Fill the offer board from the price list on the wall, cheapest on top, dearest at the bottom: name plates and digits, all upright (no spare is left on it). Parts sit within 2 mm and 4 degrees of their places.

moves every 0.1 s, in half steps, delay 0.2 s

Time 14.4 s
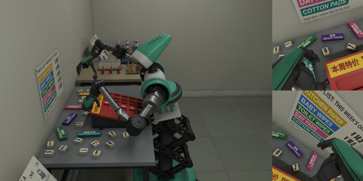C524 R412654682500600500400500501096t515488623i524605624m506606625r490540566l479539560e465638756 L425693634522589541596472508057t515489624i523417626m506417625r490460566l479461560e492687567

L497494524486490499500e478452507
L497494518484488501500e480452507
L496494510484488501500e484450507
L496492502484486501500e490446506
L496490496484484501500e492448508
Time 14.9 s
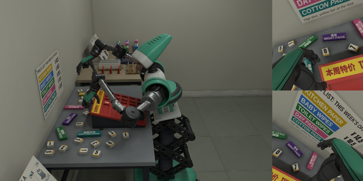C524 R412654682500600500400500501096t515488623i524605624m506606625r490540566l479539560e465638756 L425691640521593530594472521057t515489624i523417626m506417625r490460566l479461560e486674570

L496492492482482503500e494450508
L495494486482482505500e498456506
L493492482484482505500e504452504
L493490478486482505500e504456504
Re500498498 L493486474486482505500e508458504
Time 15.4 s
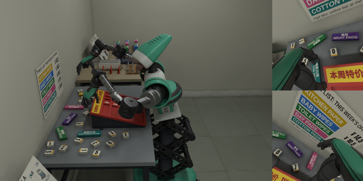C524 R412654682500600500400500501096t515488623i524605624m506606625r490540566l479539560e465638756 L423690638515597518590479539057t515489624i523417626m506417625r490460566l479461560e485661571

L495488472486482507500e510458506
L497488472488480506500e512462504
L497488472488482506500e512468504
L497488472490484504500e512470504
L497488472490484504500e512472504
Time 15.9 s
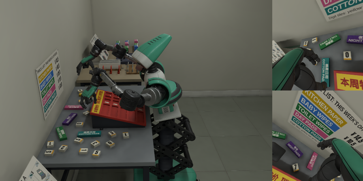C524 R412653682500600500400500501096t515488623i524605624m506606625r490540566l479539560e465637756 L421687630508599509582488556057t515489624i523417626m506417625r490460566l479461560e488651572

L499486472492484506500e512478502
L501490476492486506500e512480502
L499488478494490504500e510480504
L499490482496492502500e508486502
L499494486496492502500e506490502
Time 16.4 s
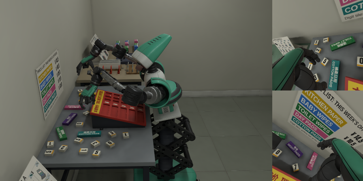C524 R412654682500600500400500501096t515488623i524605624m506606625r490540566l479539560e465637756 L420684623502600502574497567057t515489624i523417626m506417625r490460566l479461559e491645572

L500496488496494502500e504492502
L500496492498496502500e504496500
Le504496500
hold
hold
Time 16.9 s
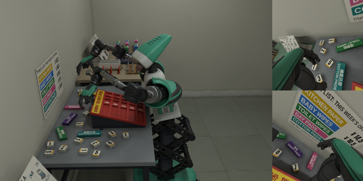C524 R412654682500600500400500501096t515488623i524605624m506606625r490540566l479539560e465638756 L420682620500600500570500571057t515489624i523417626m506417625r490460566l479461559e493643573

hold
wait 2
R502502498496498498500
R504504492492496496500e500502508
R506508488488494494500e502500512
R509508486482492493500e503504518 L502498500
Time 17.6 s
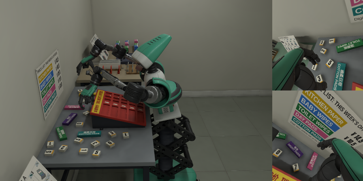C524 R412654682501600498400501500096t515488623i524605624m506606625r490540566l479539560e465638757 L420682620500600500570500571057t515489624i523417626m506417625r490460566l479461560e493643573

R513510481476490491500e503508524
R515508477471490487500e503510526
R519504473467490485500e505508528
R525502469459490484500e505512534
R531496469453490480500e510514542
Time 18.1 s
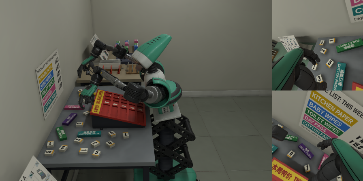C524 R415656676510597478401508491096t515488623i524605624m506606625r490540566l479539560e466640763 L420682620500600500570500571057t515489624i523417626m506417625r490460566l479461559e493643573

R533488469449490476500e510516542
R535476471443492472500e512518544
R537462474437496469500e516520549
R533452483433500465500e518524551
R526436493428504461500e522524553
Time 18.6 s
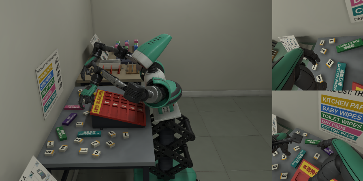C524 R425652666531573440405521476096t515488623i524605624m506606625r490540566l479539560e469644774 L420682620500600500570500571057t515489624i523417626m506417625r490460566l479461559e493643573

R516426505424510457500e524524551
R503416522422516453500e528526553
R486412543420520449500e532530555
R467412563418526445500e536532555
R447424588416532441500e540532550
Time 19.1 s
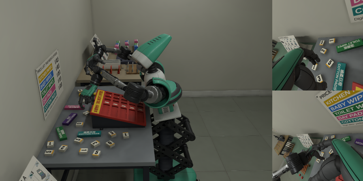C524 R429631665539506408413535465096t515488623i524605624m506606625r490540566l479539560e476650787 L420682620500600500570500571057t515489624i523417626m506417625r490460566l479461560e493643572

R428442611417538437500e544532550
R415464633417544433500
R410494652417548427500
R414522658417544419500e548530538
R430536645412532411500e539522530
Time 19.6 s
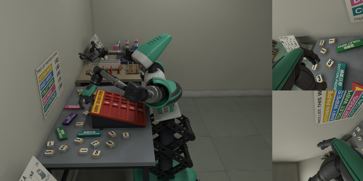C524 R410613694489429430425552460096t515488623i524605624m506606625r490540566l479539560e488657800 L420682620500600500570500571057t515489624i523417626m506417625r490460566l479461559e493643572

R448544612408518408500e531508519 Le502498500
R469536577402504412500e522494509
R484538547396496414500e514492505
R499534526397494416500e510488502
R511540514399494418500e508492502
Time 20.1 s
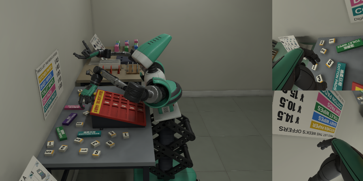C524 R393623728420440499462552424096t515488623i524605624m506606625r490540566l479539560e495659805 L420682620500600500570500571057t515489624i523417626m506417625r490460566l479461559e493642573

R522540501401496420500e512490504
R532538491405498422500e510488502
R541536480411498422500e512490504
R549532476417502423500e508492502
R551534484421508421500e508496502
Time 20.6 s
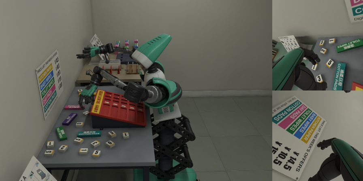C524 R397637730404521516480485403096t515488623i524605624m506606625r490540566l479539560e498657806 L420682620500600500570500571057t515489624i523417626m506417625r490460566l479461560e493642573

R546542502429516423500e514500505
R533556533441528424500
R521570567457542428500
R512582594471550435500
R508582606482554445500 L500500500
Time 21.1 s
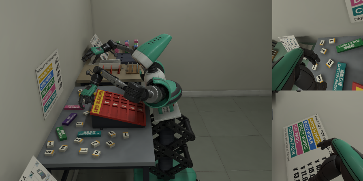C524 R410652731442581494442454433096t515488623i524605624m506606625r490540566l479539560e503658808 L420682620500600500570500571057t515489624i523417626m506417625r490460566l479461560e493642573

R510576604490552454500
R516568595496548460500
R517560585499542466500
R519550575499538472500
R518542561499532478500
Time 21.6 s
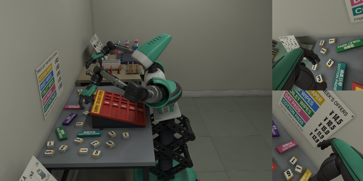C524 R416673757482598498405482475096t515488623i524605624m506606625r490540566l479539560e510663811 L420682620500600500570500571057t515489624i523417626m506417625r490460566l479461559e493642573

R516530547501526482500
R513522535501518486500
R509514522502512492500
R504506510
hold
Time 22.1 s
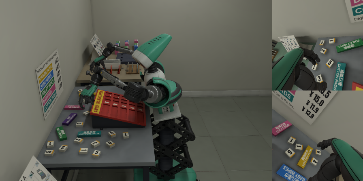C524 R421682770499600499400499499096t515488623i524605624m506606625r490540566l479539560e513666812 L420682620500600500570500571057t515489624i523417626m506417625r490460566l479461559e493642573

hold
hold
R494504500500488500500t500505501i500491501m500494500 L482510501500490500500
R486510501500474500500t500511501i500486501m500489500 L464520501498476500500
R476520501500456500500t500511501i500486500m500488500 L450538504498458500500
R470526501500440500500t500513500i500489500m500488500 L448552504500444500500
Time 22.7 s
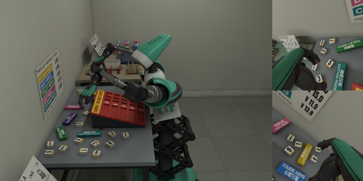C524 R420683771500600500400500494096t515491624i524600625m506603625r490540566l479539560e513666812 L418684620500600500566500575057t515489624i523417626m506417625r490460566l479461560e489641575

R466530501500430500500t500512500i500495500m500488500 L474564505500434500500
R464532499500424500500t500506500i500494500m500490500 L510570506498430502500
R468532499500422502500t500506500m500495500 L542576502498438502500
R472532499500420502500i500498500m500499500 L558580502498452500500e486522503
R476532499500420502500t500512499i499496500m500496499r500501498l500501498 L548584500500470500500e492526494
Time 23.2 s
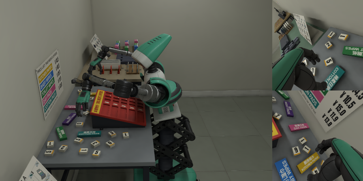C524 R412691771501600500421501439063t515507624i524585625m506585625r490540566l479539560e504666810 L412699621500600500517500598057t515489624i523417626m506417625r490460566l479461559e476644586

R480534499500420500500t500501500i500499500m500499500r500501500l500500499 L528582501500484500500e488528498
R486534501500420500500t500507500i500495500m500495500r500500499l500500499 L512570500e490524498
R492534500500420502500t500496500i500501500m500501500r500500501l500500501 L504554500e490518502
R498534500500422502500t500497500m500501500 L502536500
R504534500502422500500 L502522500
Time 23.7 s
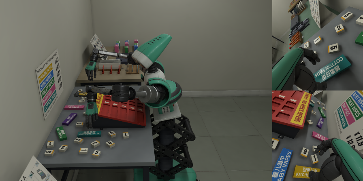C524 R407699771501600500483500402051t515515624i524581625m506581625r490540565l479539559e486667801 L421720621500600499497501600057t515489624i523417626m506417625r490460566l479461559e473651586

R510532500502420500500
R516534499502420500500e454502456
R522534499502420500500e467500463 L500500500
R526534499502420502500e479484475
R530534499502420500500e489464480
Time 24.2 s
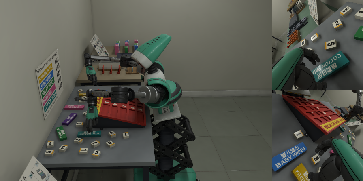C524 R409708771500600500553500415057t515511624i523583625m506583625r490541566l479539560e473669790 L421724621500600500498500600057t515489624i523417626m506417625r490460566l479461559e473652586

R534532501502420500500e496460488
R536530501502424500500e504470498
R534534501502430500500e506484504
R528532501500444500500e506498508
R522530499500458498500e504504506
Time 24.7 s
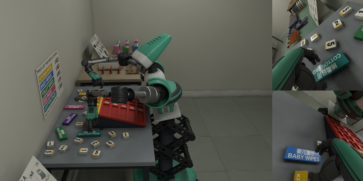C524 R417717771500600500596500471057t515511624i523583625m506583625r490541566l478539560e472661788 L421725621500600500498500600057t515489624i523417626m506417625r490460566l479461559e472652586

R512524500500476498500e502504502
R506518500500490500500
R502508500
hold
R500500500
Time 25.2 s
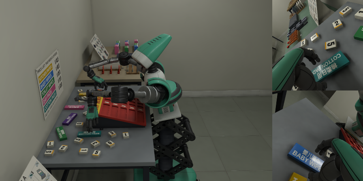C524 R421724771500600500600500498057t515511624i523583625m506583625r490541566l478539560e473662789 L421724621500600500498500600057t515489624i523417626m506417625r490460566l479461559e472652586

hold
L502500498
L514510491500498500500
L525522483500496500500
L521530485
L510530494t500497500i500502500m500502500
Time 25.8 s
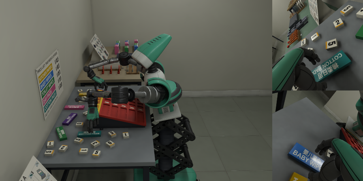C524 R421724771500600500600500497057t515511624i523583625m506583625r490541566l479539560e473662789 L423727619500600500496500600057t515489624i523417626m506417625r490460566l479461559e474653584

L504524498t500495500i500508500m500508500
L502516500t500495500i500505500m500506500
Lt500495500i500505500m500505500
Lt500496500i500504500m500504500
Lt500496500
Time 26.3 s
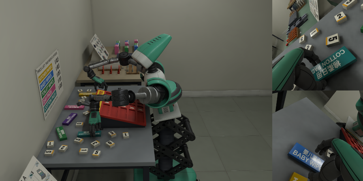C524 R421724771500600500600500497057t515511624i523583625m506583625r490541566l478539560e473662789 L425732618500600500496500600046t515484624i523423626m506424625r490460566l479461559e473655583

Lt500497500i500502500m500501500
Lt501490498i500504499m500503499r500500498l500500498
L500498500t501482497i499507498m500506498r500500497l501500497
L500492500t501481496i499509498m500508498
L500480500t501481496i499511498m500510497r500500497l501499497
L500464500m500510498r500500497
L500446500l500500498
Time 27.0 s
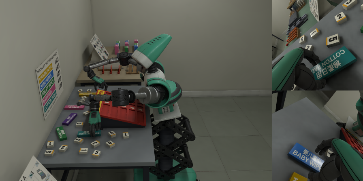C524 R421724771500600500600500497057t515511624i523583625m506583625r490541566l478539560e473662789 L424731618500600500496500600041t515481624i523425625m506425625r490460563l479461556e474655583

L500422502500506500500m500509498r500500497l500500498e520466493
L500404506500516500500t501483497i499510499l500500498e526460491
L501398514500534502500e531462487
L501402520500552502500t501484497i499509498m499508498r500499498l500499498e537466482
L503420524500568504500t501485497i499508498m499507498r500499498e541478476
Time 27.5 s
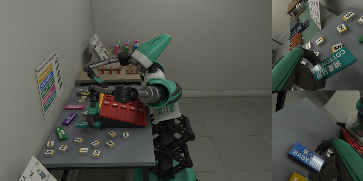C524 R421724771500600500600500497057t515511624i523583625m506583625r490541566l478539560e473662789 L424710620499600500509500600041t515482624i524426626m507426625r490460559l479460553e479647581

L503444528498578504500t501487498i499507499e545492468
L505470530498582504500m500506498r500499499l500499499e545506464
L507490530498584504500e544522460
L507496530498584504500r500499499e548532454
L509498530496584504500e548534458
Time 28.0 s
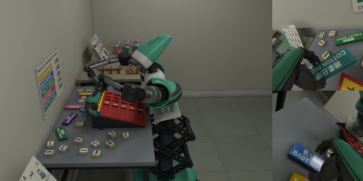C524 R421724771500600500600500497057t515511624i523583625m506583625r490541566l478539560e473662789 L425697627496600500571503570041t515482624i523426626m506426625r490458557l478459551e491646572

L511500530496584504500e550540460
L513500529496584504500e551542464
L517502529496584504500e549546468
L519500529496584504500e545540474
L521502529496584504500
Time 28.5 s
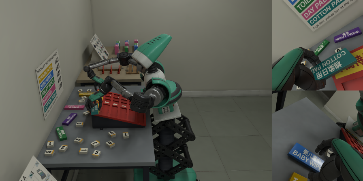C524 R421724771500600500600500497057t515511624i523583625m506583625r490541566l478539560e473662789 L428697635492600499600508500041t515482624i523426626m506426625r490458556l478458551e503655563

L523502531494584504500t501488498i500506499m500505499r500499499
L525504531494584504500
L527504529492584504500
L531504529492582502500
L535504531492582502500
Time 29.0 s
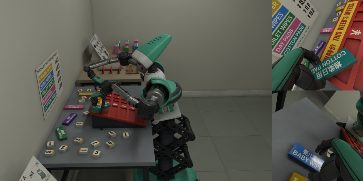C524 R421724771500600500600500497057t515511624i523583625m506583625r490541566l478539560e473662789 L435698644486599499565508424041t515482624i524426626m506426625r490457556l478458551e509662560

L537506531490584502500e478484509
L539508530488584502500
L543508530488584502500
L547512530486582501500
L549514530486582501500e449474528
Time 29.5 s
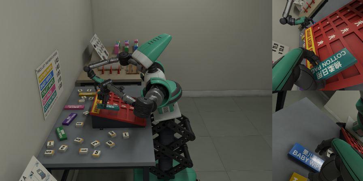C524 R421724771500600500600500497057t515511624i523583625m506583625r490541566l478539560e473662789 L445699651481598499501500400041t515482624i524426626m506426625r490457556l478458551e503659562

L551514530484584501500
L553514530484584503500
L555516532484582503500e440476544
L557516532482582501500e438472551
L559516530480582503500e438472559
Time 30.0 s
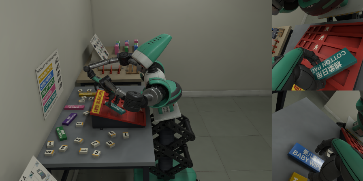C524 R421724771500600500600500497057t515511624i523583625m506583625r490541566l478539560e473662789 L458703659477597500432484428041t515482624i524426626m506426625r490457556l478458551e489653571

L557518528482578503500e442474562
L551520526482572503500e447476564
L541524520486558503500
L529528515490540500500
L512522508494522500500
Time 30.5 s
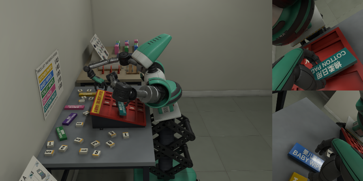C524 R421724771500600500600500497057t515511624i523583625m506583625r490541566l478539560e473662789 L472709666474597500404474490041t515482624i524426626m506426625r490457556l478458551e474646587

L502518502
L500508500500502500500
hold
Lt502488499
L500500500
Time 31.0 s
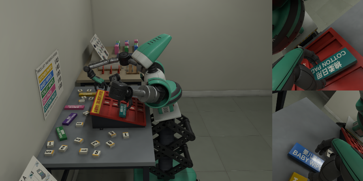C524 R421724771500600500600500497057t515511624i523583625m506583625r490541566l478539560e473662789 L473712667474597500403474501041t515482624i524426626m506426625r490457556l478458551e471647591

hold
L502506502494498498500
L504512504488496496500t501489498
L504514504490496498500t501490498
L502512502m500504499
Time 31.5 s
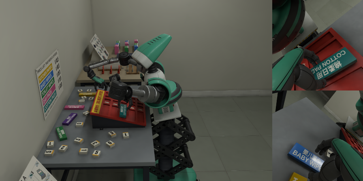C524 R421724771500600500600500497057t515511624i523583625m506583625r490541566l478539560e473662789 L473714667475597496403475500042t516482625i524426626m506426625r490457556l478458551e469647593

L502510500e500496500
L502508500t501488498m500505499
L500506500t501487498i499507499
L498506500m500506499
L498504500
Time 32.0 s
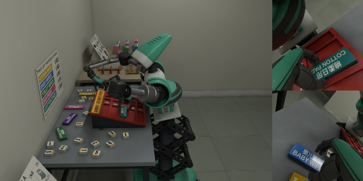C524 R421724771500600500600500497057t515511624i523583625m506583625r490541566l478539560e473662789 L474717668475597494403475500042t516482624i524426626m506426625r490457556l478458551e468647594

hold
hold
Lt501494499i500503499m500503499
L498500500t500499500i500499500m500499500
Lt500501500
L498498500t500502500i500499500m500498500
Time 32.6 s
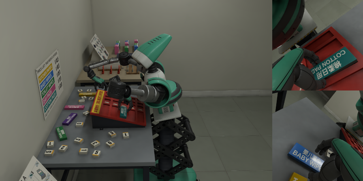C524 R421724771500600500600500497057t515511624i523583625m506583625r490541566l478539560e473662789 L473717668475597494403475500043t516483624i524425626m506425625r490457556l478458551e468647594

Lt500503500i500498500m500498500
Lt500503500i500497500m500497500
Lt500504500i500494500m500496500r500501504l500501503
Lt500502500i500496500r500501503
R502502498 Lr500502507l501502506
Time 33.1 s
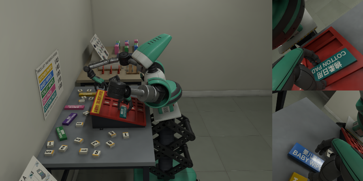C524 R421724771500600500600500497057t515511624i523583625m506583625r490541566l478539560e473662789 L473717668475597494403475500050t515486624i524421626m507421625r490457556l478459551e468647594

R514514491 L502496500r500501504
R523528485 L502492500i500501500l500500503
R520536489 L504488500r500500502l500500502
R510536496t500503500i500497500m500497500 L504484500
R504526498t500506500i500495500m500492500 L504482500r500500502
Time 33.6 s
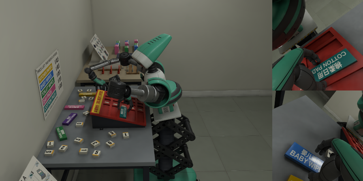C524 R424729769500600500600500498057t515511624i523583625m506583625r490541566l478539560e474664791 L473716668475597494403475500053t515487624i524419626m507419625r490459563l478460557e469647594

R502516498m500495500 L500480498500496500500t500502500i500498500m500498500r500500502l501500501
Rt500505500i500495500m500495500 L489476486504486500500
Rt500504500i500495500m500496500 L475470473508474500500e532502457
Ri500495500 L450468452510458498500l500500501e549510432
Ri500499500m500499500 L429470435514442497500e565520419
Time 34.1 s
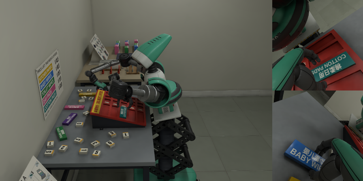C524 R425734769500600500600500498044t515517624i523576625m506576625r490541566l478539560e474666791 L471710665476597494404476489056t515489624i524418626m507417625r490459565l479461559e473646589

Rt501511499i500497500m500497499r500500498l500500498 L415474421516430497500
R500498500t501518497i500494499m500493498r500500497l501500497 L409476418516424499500
R500492500t501518496i499492498m500492497 L407478416514424499500
R500482500t501519496i499489498m500489497r500500497l501501497 L407478416514424497500
R500464498500502500500t501517496r500500497 L407482416512422498500e545520470
